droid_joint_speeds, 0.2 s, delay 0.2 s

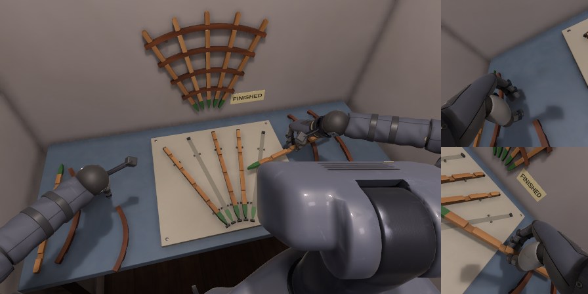R joints 103 78 -119 118 56 -47 51, 501 -345 56, 0 -1 -100, 100 7 0, 10, tips 15 33 124, 24 57 126, 6 58 125, -10 42 56, -22 42 51. L joints 88 60 -101 110 48 -65 76, 564 292 56, 0 -1 -100, -97 -24 0, 24, tips 15 -27 125, 23 -67 126, 6 -67 126, -10 -41 66, -22 -39 60. Torso joints 639. Base. Camera 15 158 796, 59 -27 -76, -39 -92 2

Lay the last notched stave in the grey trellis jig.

[-0.13, -0.49, -0.05, -0.19, 1.17, 0.49, -1.87, 1.00, 0.000, 0.000, 0.000, 0.000, 0.000, 0.000, 0.000, 0.000, 0.000, 0.000, 0.000, 0.000, 0.000, 0.000, 0.000, -0.08, -0.07, 0.08, -0.57, 0.13, -0.54, 0.74, 0.75, 0.000, 0.000, 0.000, 0.000, 0.000, 0.000, 0.000, 0.000, 0.000, 0.000, 0.000, 0.000, 0.000, 0.000, 0.000, 0.023, 0.000, 0.000, 0.00]
